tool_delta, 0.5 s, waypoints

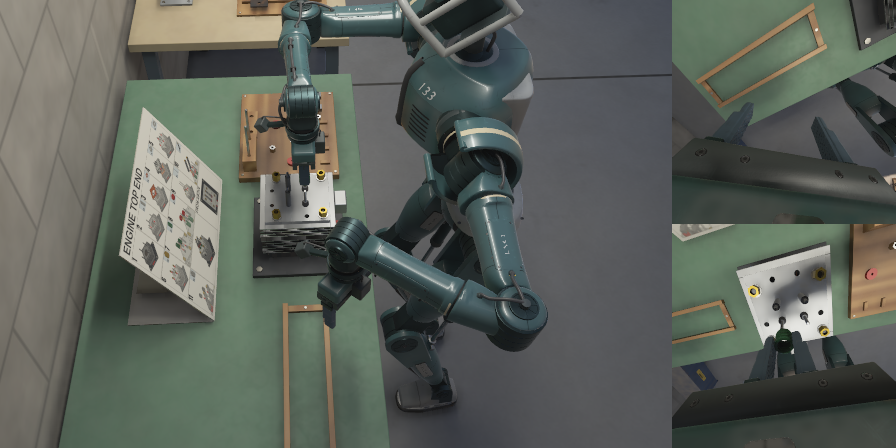R -60 1158 1049, 0 100 0, -5 0 100, 24. L 26 1171 726, 0 100 1, 61 -1 79, 82. Base. Camera 1382, 1 79 62, 100 -1 0

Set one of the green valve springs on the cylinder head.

R500496511501500499498 L500500499
